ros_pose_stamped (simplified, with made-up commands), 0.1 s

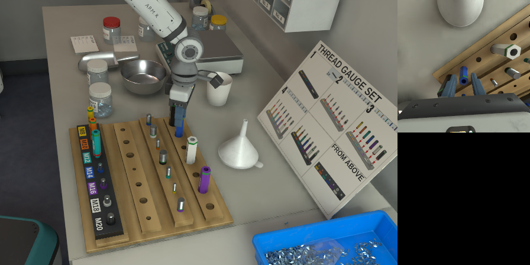R 661 156 83, 0 0 -100, -15 -99 0, 33. Base. Camera 694 -756 782, 2 77 -63, 99 6 10
pose: {position: {x: 0.6613, y: 0.1557, z: 0.0830}, orientation: {x: -0.997, y: 0.074, z: 0.001, w: 0.001}}
gripper: {position: 0.0333}
base: {forward: 0.0000, left: 0.0000, turn_left: 0.000}

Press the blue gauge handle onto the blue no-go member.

pose: {position: {x: 0.6615, y: 0.1557, z: 0.0677}, orientation: {x: -0.997, y: 0.074, z: 0.000, w: 0.001}}
